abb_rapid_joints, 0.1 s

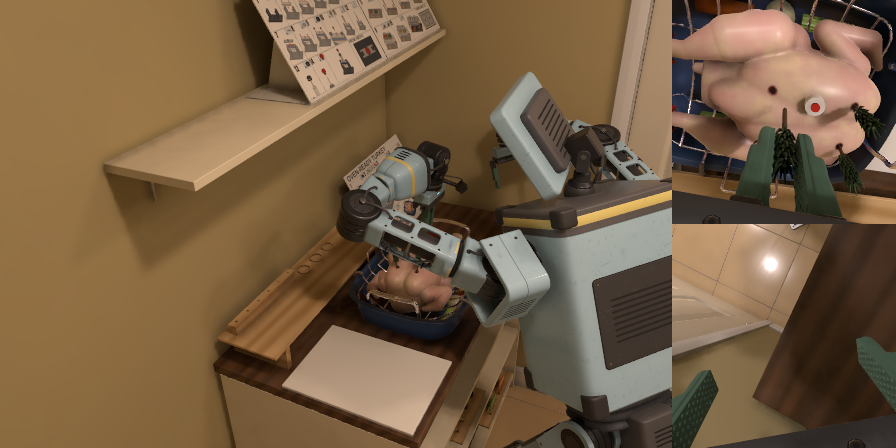R joints 128 17 -102 50 -71 109 -134, 593 -204 226, -27 -10 -96, 21 96 -16, 110. L joints 143 51 -97 119 -69 98 -75, 407 230 266, 3 6 -100, -60 80 3, 16. Torso joints 431. Base. Camera -855 936 1097, 82 -29 -49, -36 -93 -7
T_ROB_R: MoveAbsJ [128.4,17.1,-101.9,50.2,-70.7,109.4,-133.6], vmax, fine, tool0;
T_ROB_R: g_MoveTo 109.9;
T_ROB_L: MoveAbsJ [142.6,50.7,-96.5,119.1,-69.4,97.8,-74.8], vmax, fine, tool0;
T_ROB_L: g_MoveTo 15.8;
Set_torso [431.0];
Set_base [0.0,0.0,0.0];

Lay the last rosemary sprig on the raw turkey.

T_ROB_R: MoveAbsJ [128.7,17.2,-101.8,50.4,-70.7,109.6,-133.4], vmax, fine, tool0;
T_ROB_L: MoveAbsJ [142.5,50.3,-97.4,120.5,-69.8,96.0,-73.5], vmax, fine, tool0;
T_ROB_L: g_MoveTo 14.1;
Set_torso [429.7];
Set_base [-0.1,-0.1,0.0];
